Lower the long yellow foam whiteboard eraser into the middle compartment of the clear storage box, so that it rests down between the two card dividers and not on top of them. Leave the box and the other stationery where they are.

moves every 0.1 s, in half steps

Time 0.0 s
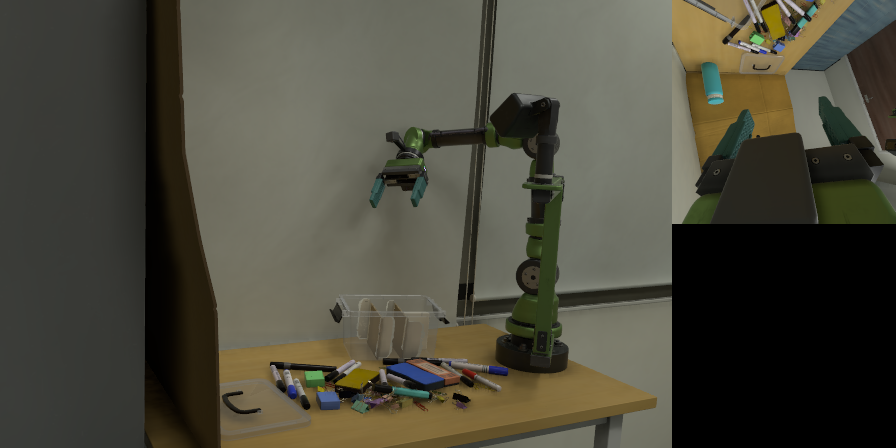C508 R535545666470564429588489453094e620507669

hold
R495504489502498502500
R489512471504496502500
R483522452515486510500
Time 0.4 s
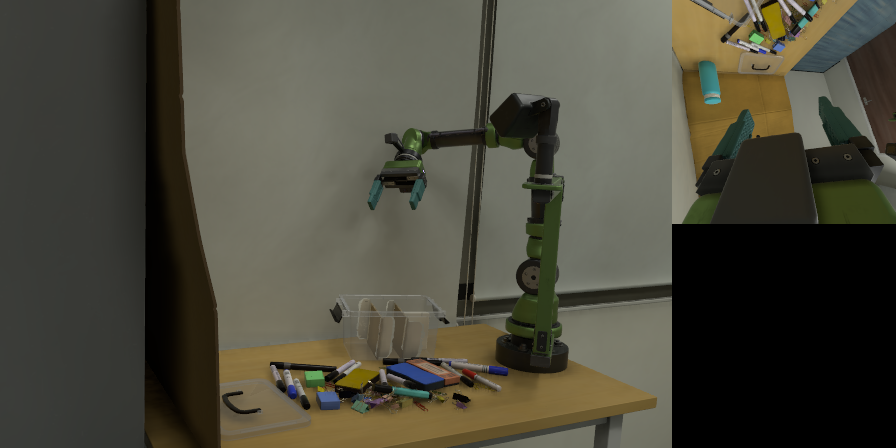C508 R534547662471566430589492455094e621507668

R479532439530472521500
R477536437539458528500
R478538443545450529500
R481538450545446527500
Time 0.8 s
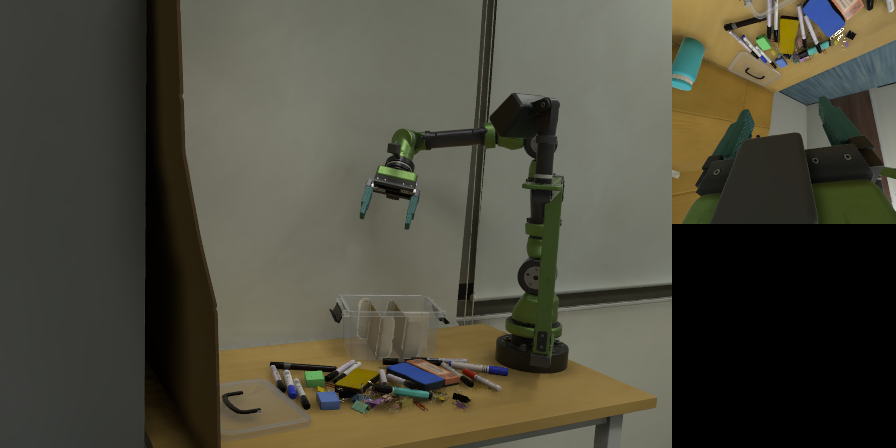C508 R529555649477579444597520488094e619507667

R483540452546442525500
R483540454544440523500
R483540454542438521500
R483542454539438514500
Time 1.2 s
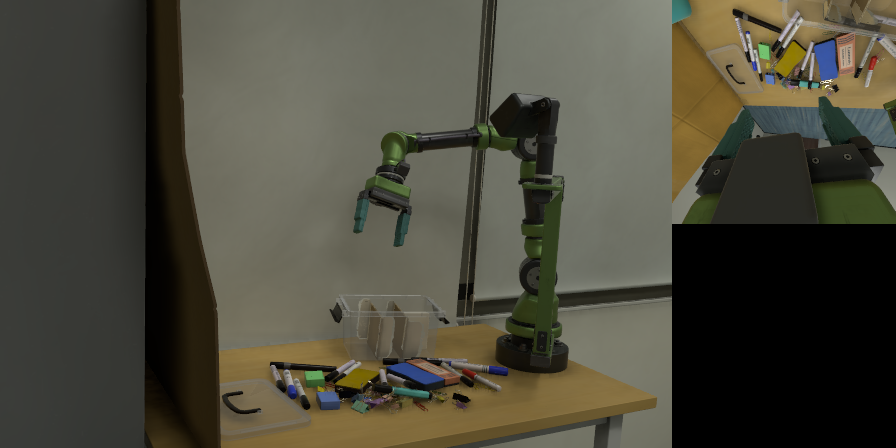C508 R526563640484590460589531534094e613508667

R483544456537436510497
R483544458537434508500
R484544458536432506492
R486546458534432502500
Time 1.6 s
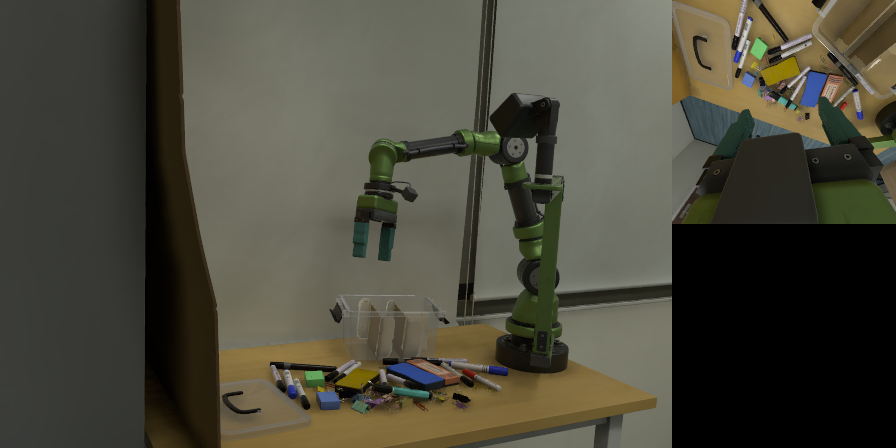C508 R522574629494598484553517583086e600511666

R486548460532430498488
R486548460531430493500
R486548462529430489495
R486548464526430485500
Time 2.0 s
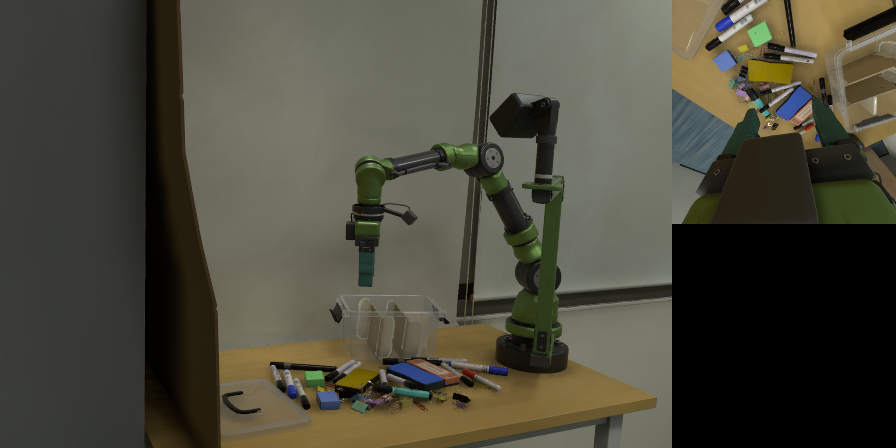C508 R519583621502600503509497600076e585518660

R486550466524430481495
R487552468524432479500
R489554471523432474495
R489554471521432470500
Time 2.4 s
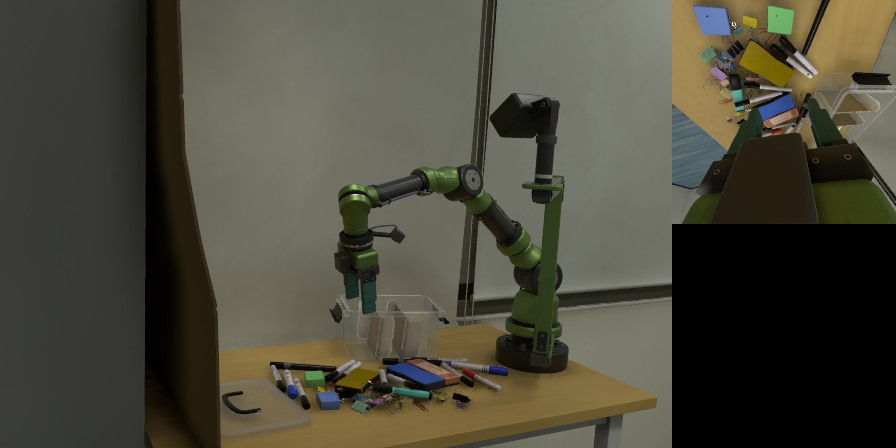C508 R516596613512595527451482585066e571530648

R489556473520432466496
R491560475516434464500
R492564477515436459500
R492570481512448463500
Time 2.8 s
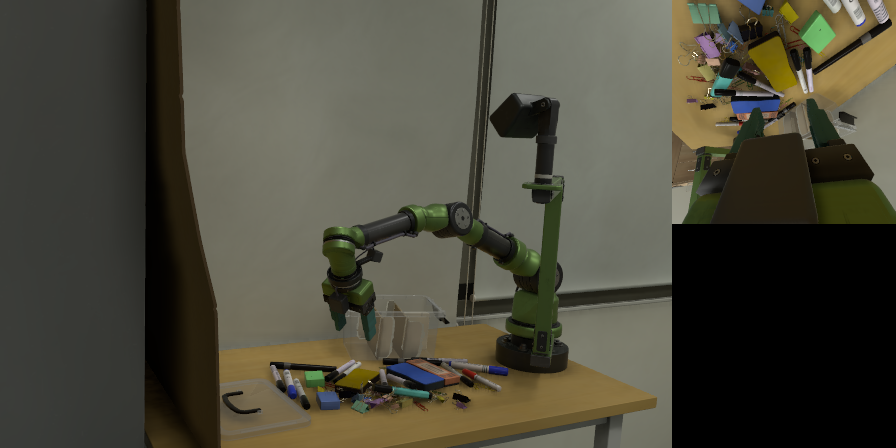C508 R515609608520586547414493551062e564550632

R494576483509464473500
R495564489504480484500
R499542494501490494500
R498522498
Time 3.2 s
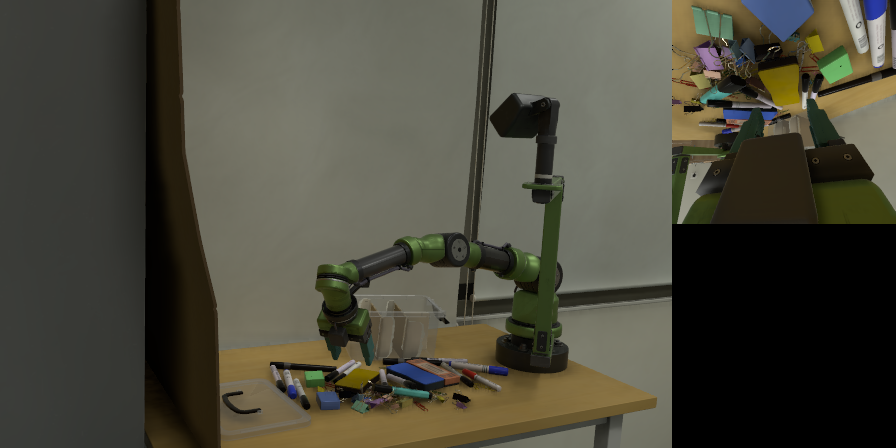C508 R514620606522582552408500539062e562565624

R498512500
hold
hold
R500502498
R498516498500502500500
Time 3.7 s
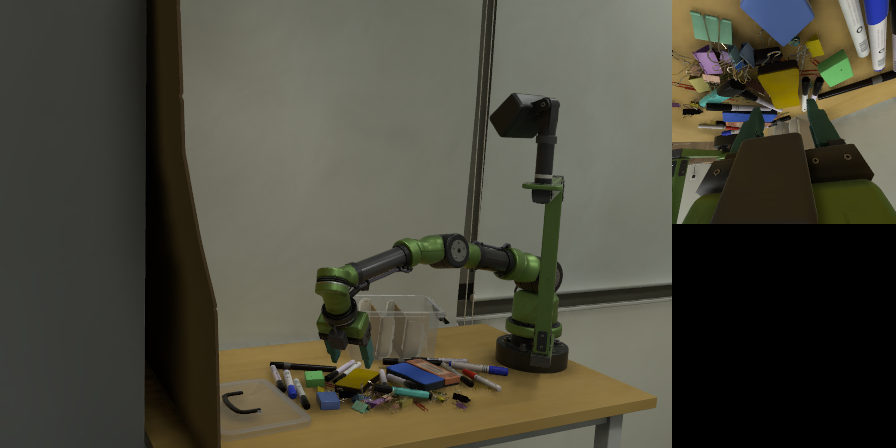C508 R514622606522582552408500539062e562566624

R496528498
R498536498
R498536498
R498532500
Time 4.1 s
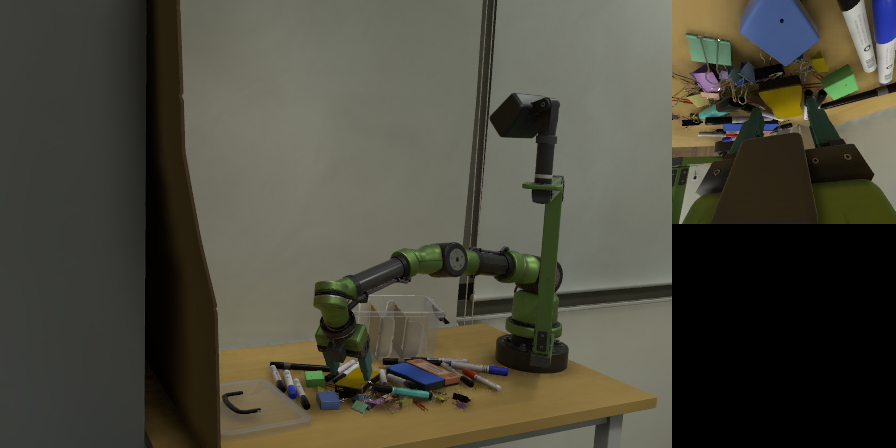C508 R513628606522582552408500539062e561571623

R498526500
R496516500
R492508499
R492508497
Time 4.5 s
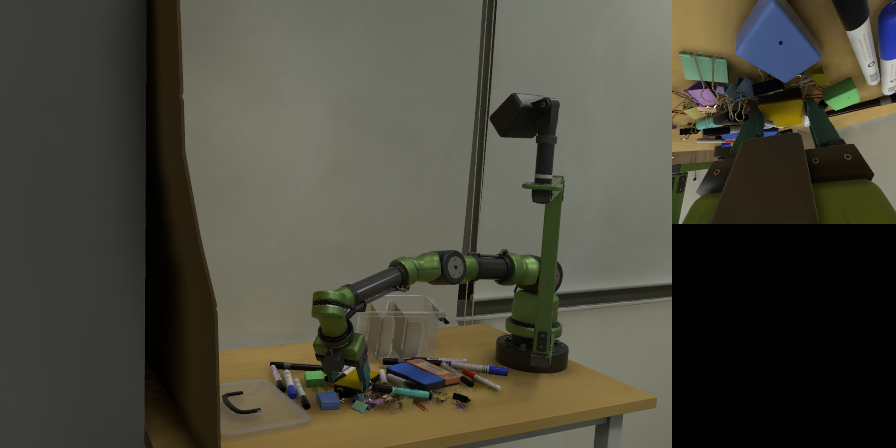C508 R512633605523582552408500539062e560575623

R497510494
R499508494
hold
R500500500
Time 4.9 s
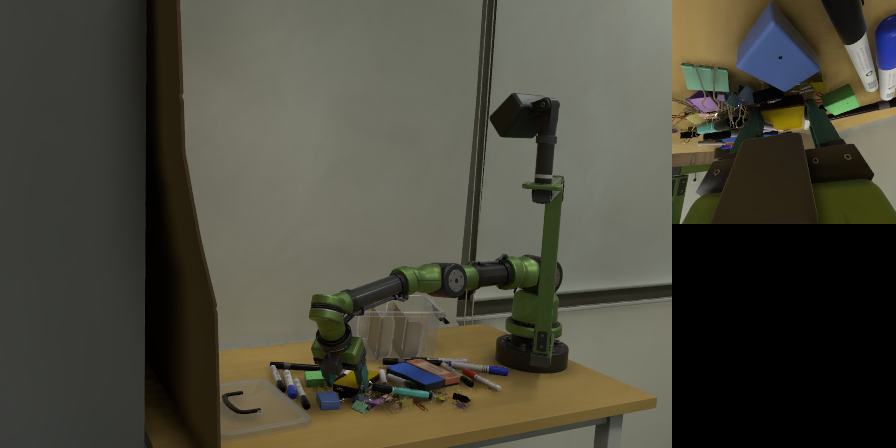C508 R512634605522582552408500539062e561581621

R500500502502500500486
hold
hold
hold
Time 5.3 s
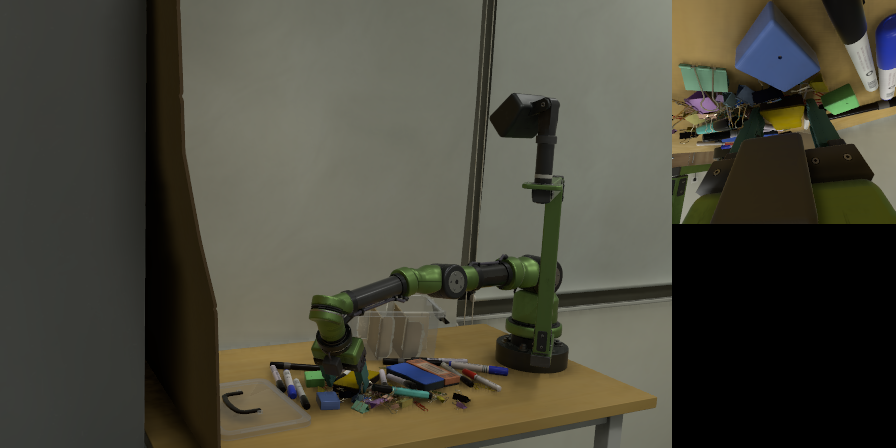C508 R512635605522582553408500539058e561581621

hold
hold
hold
hold
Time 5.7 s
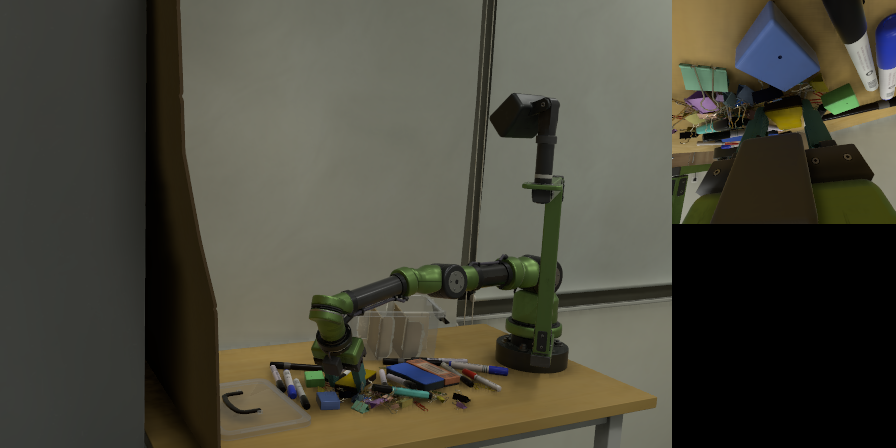C508 R512634605522582553408500539049e561581621

R500478500
R502454502
R503428508
R504410517
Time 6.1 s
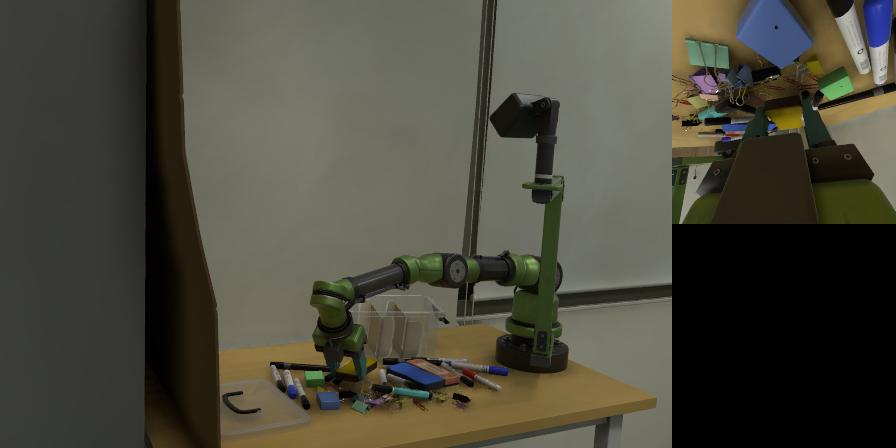C508 R512628605522582553408500539049e561573622

R507400525498502504500
R510400535495506506500e511386547
R511402545491512513500
R512410552486518521500
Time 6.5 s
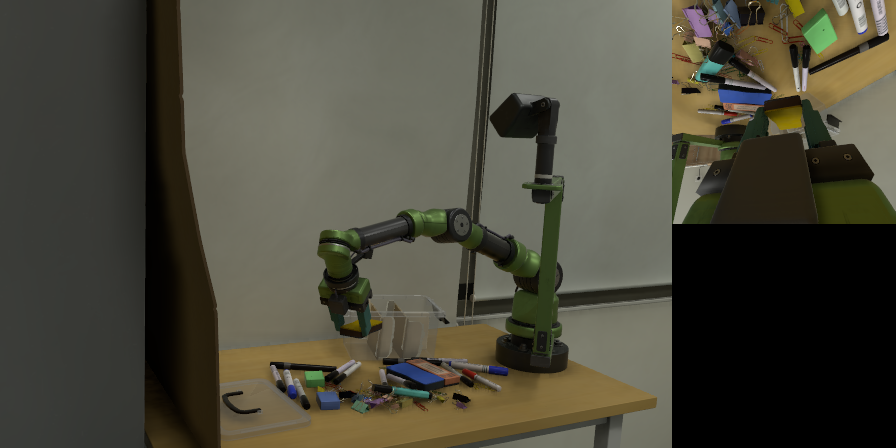C508 R513607611521584550409498542049e564549632

R514420556479522526500
R514430560477526530500
R515438562476528534500
R517446564476528534500
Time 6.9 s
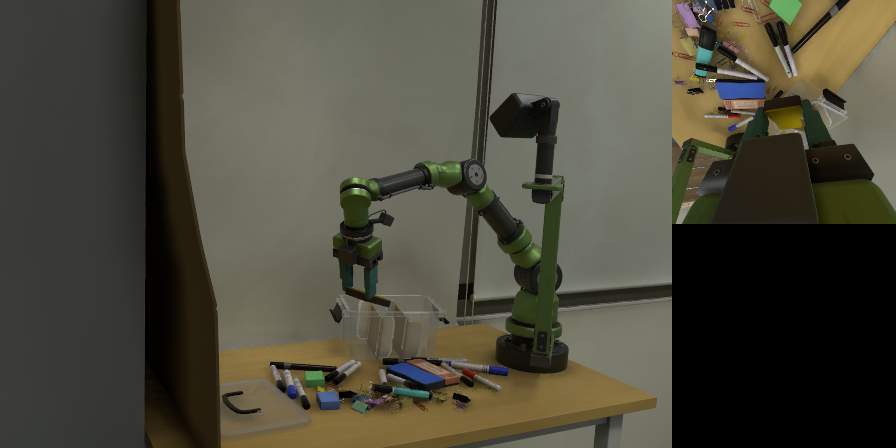C508 R517588626507595530422486560049e576525653

R517452568476526532500
R516456572476526532500
R516462572476526534500
R516466574476526534500
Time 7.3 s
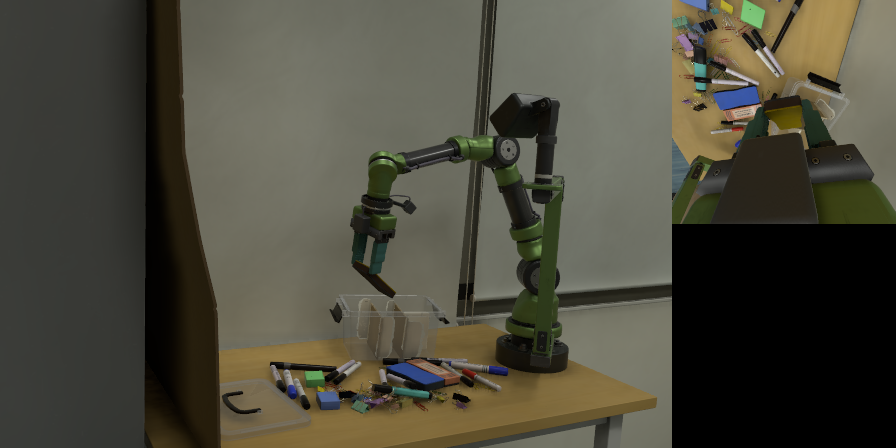C508 R520580639489598515437482576049e598511665

R516472574476526532500
R516478572474528531500
R516484570474528533500
R517488568476526534500
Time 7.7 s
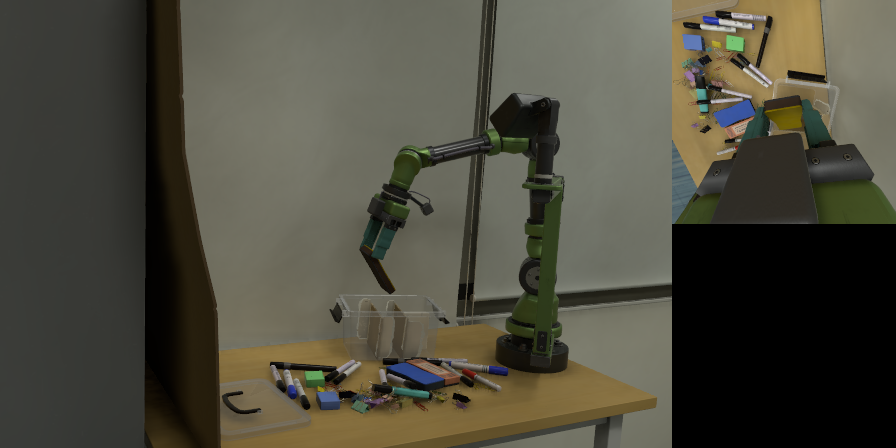C508 R524574657464593499461486591049e621507665

R515496564476526532500
R515502562476526532500
R518508560479524528500
R518514556483520524500
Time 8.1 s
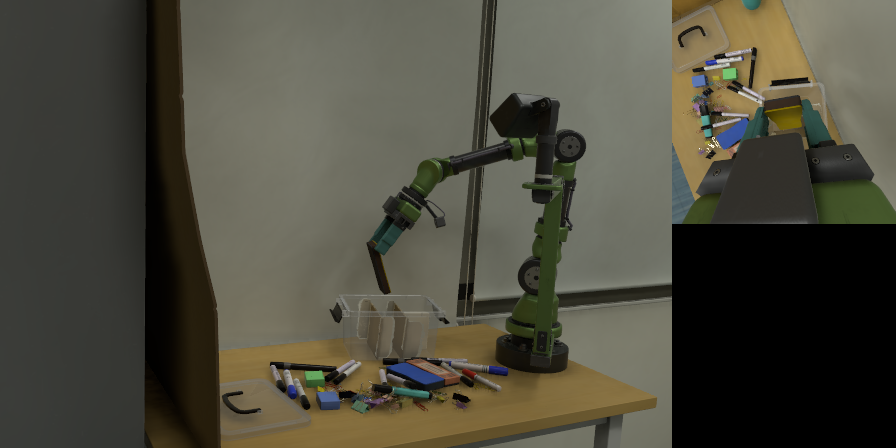C508 R527574671443582493482496598049e634508661

R516518542490512515500
R511518525495506508500
R507512513
R502506504
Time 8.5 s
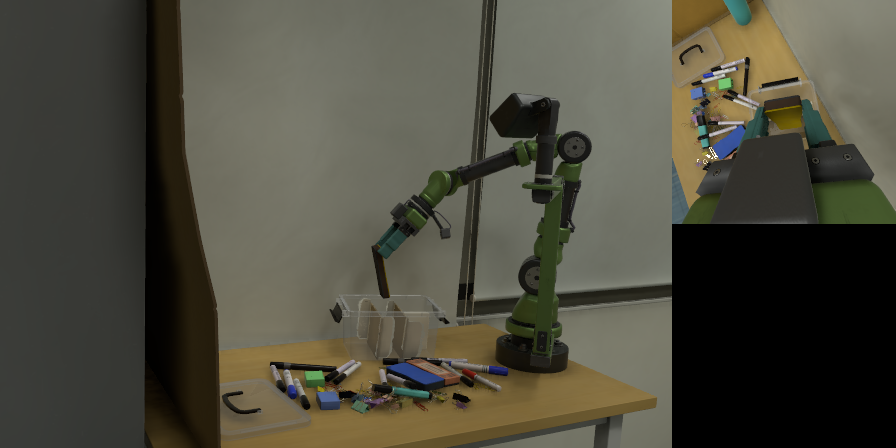C508 R530577677436576492488500599049e637508662

hold
R500502500
hold
hold
R504512500
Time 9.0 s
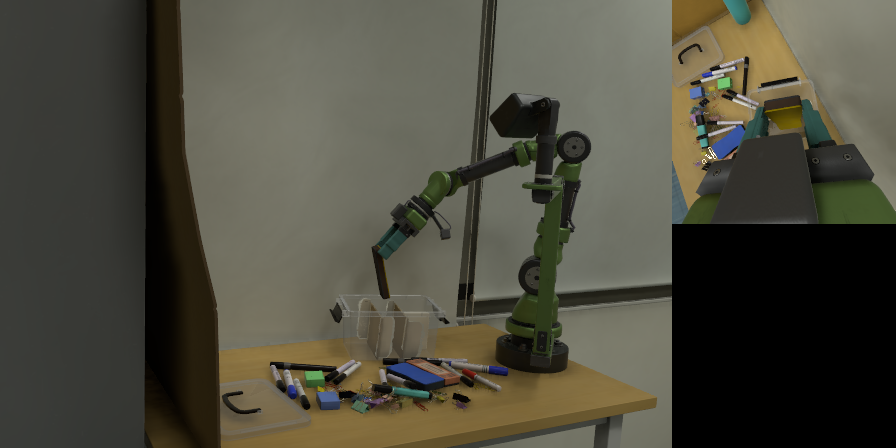C508 R530578678436576492488500599049e637508662

R508528501498500500500
R510540501
R510548501
R510554501500498502500
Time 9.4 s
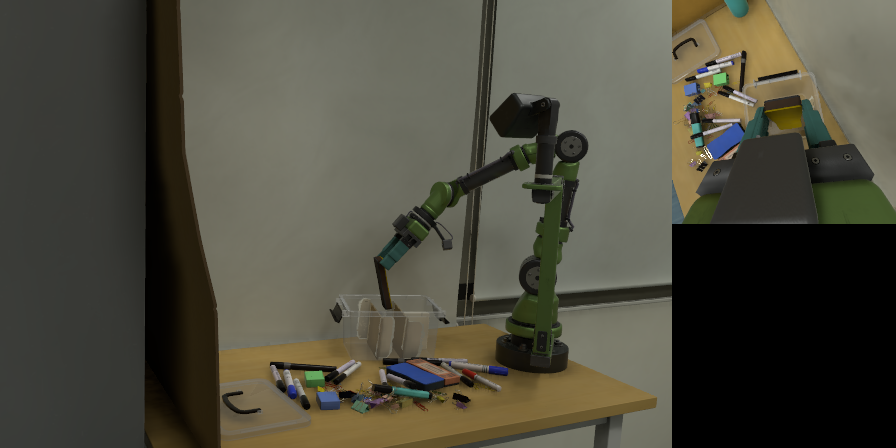C508 R531584678436576492488501599049e636508664

R510560501
R508564499
R506564499
R504558500
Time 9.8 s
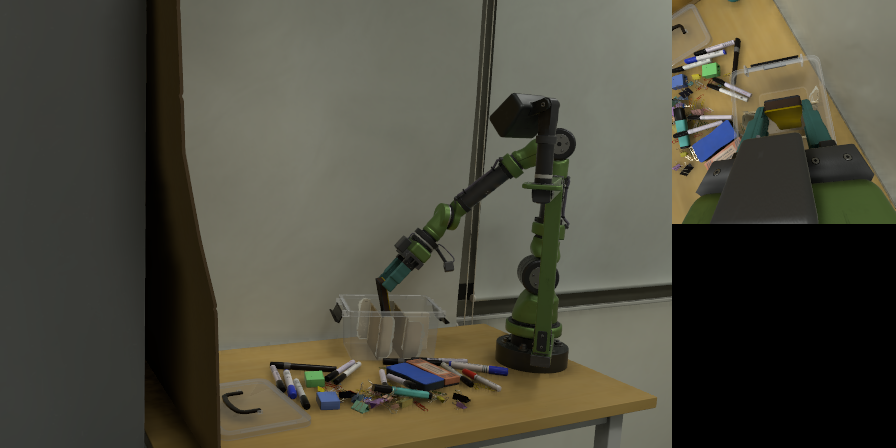C508 R533599678435576491487501599049e629507668

R504550502
R502540502
R502532502
R500520500
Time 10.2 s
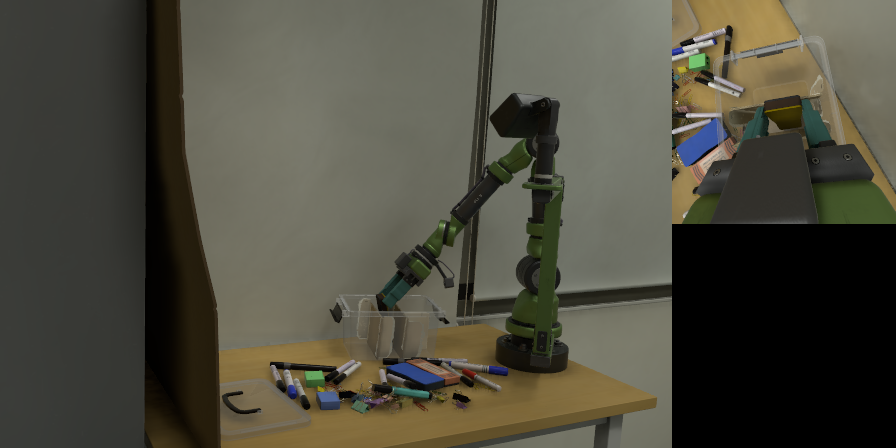C508 R534609678436576491487501599049e621507669

R500512500
R500506500
hold
hold
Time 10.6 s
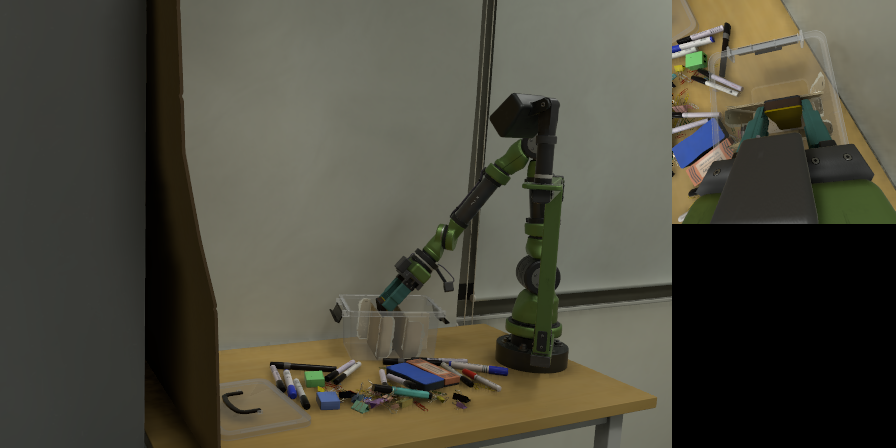C508 R534610678435576491487501599049e619507669

R500500500500500500527
hold
hold
hold
hold
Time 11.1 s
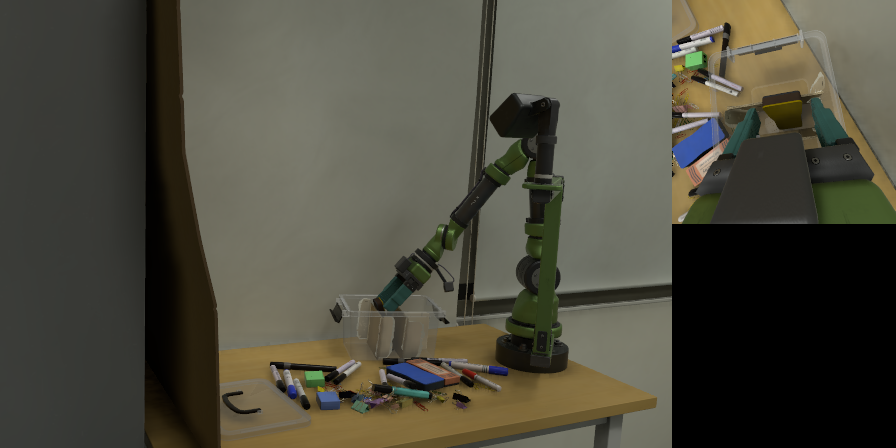C508 R534610678435576491487501599076e619507669

hold
R500498498
R500484498
R502468498500500500504
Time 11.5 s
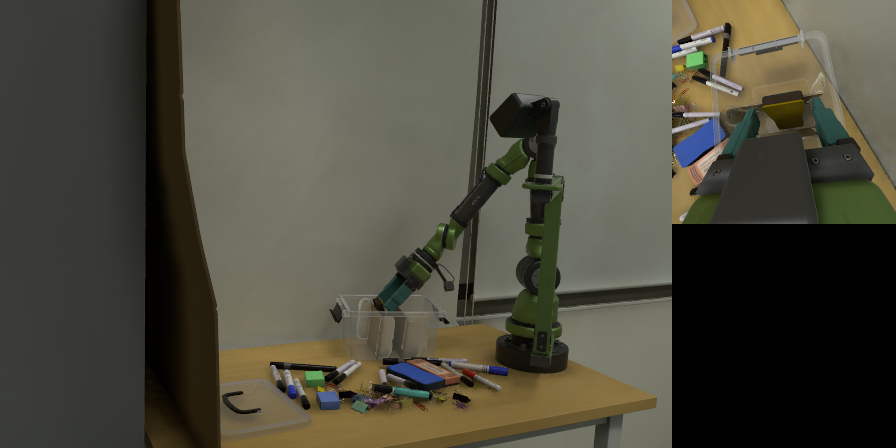C508 R534610678436576491487501599076e620507669

R504452500
R506444501e558502484
R510436503500500500509
R520428504
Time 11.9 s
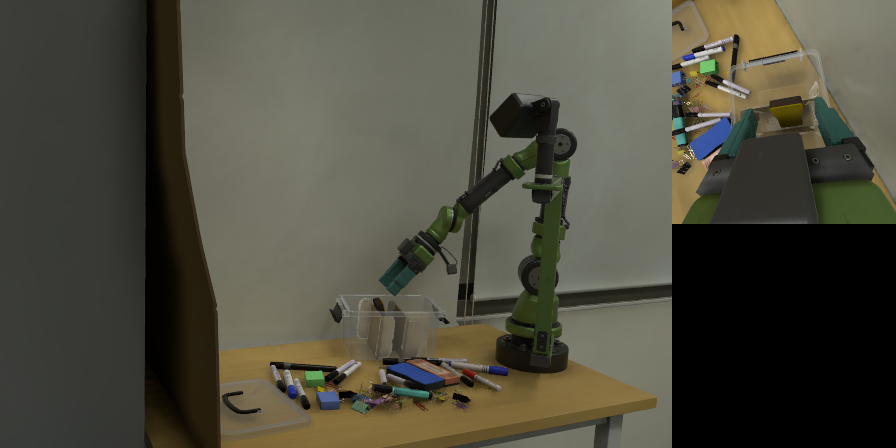C508 R535597678435576491487500599085e633507666

R528428503500500498504
R532436505
R528450505500500500505
R522466502500500500500
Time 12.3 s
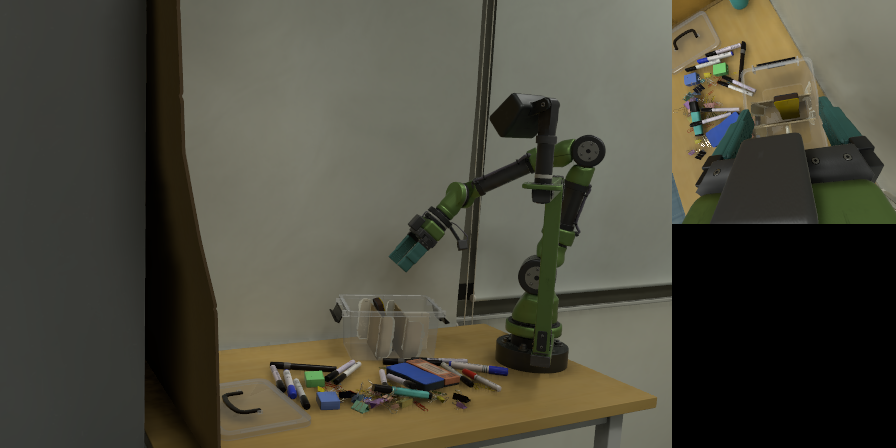C508 R542583679436576491487500599094e646510659

R514480502
hold
hold
R500500500
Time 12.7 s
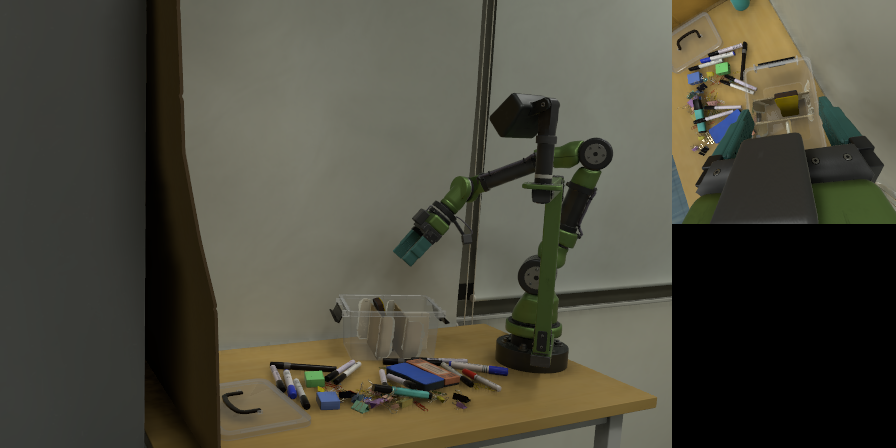C508 R543581679436576492487500599094e649511658

hold
hold
hold
hold
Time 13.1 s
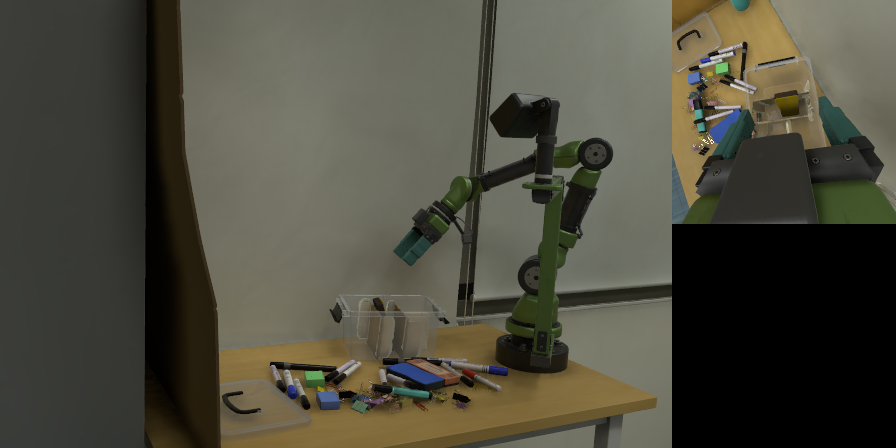C508 R543581679436576491487500599094e649511657

hold
hold
hold
hold
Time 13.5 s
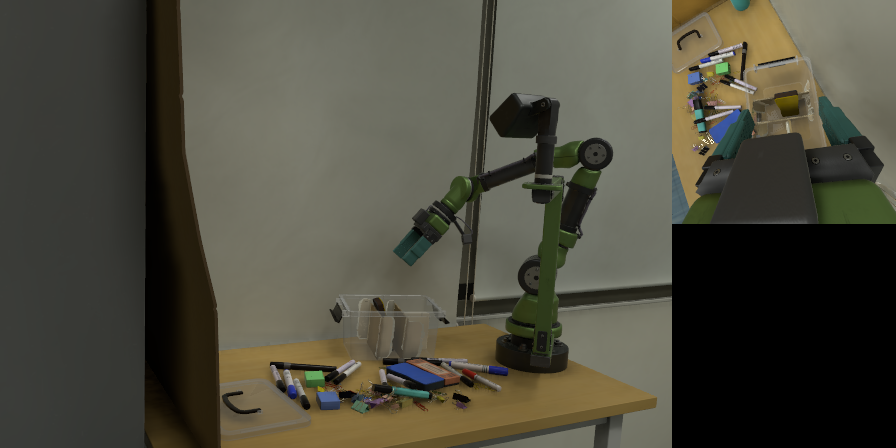C508 R543581679436576491487500599094e649511657

done
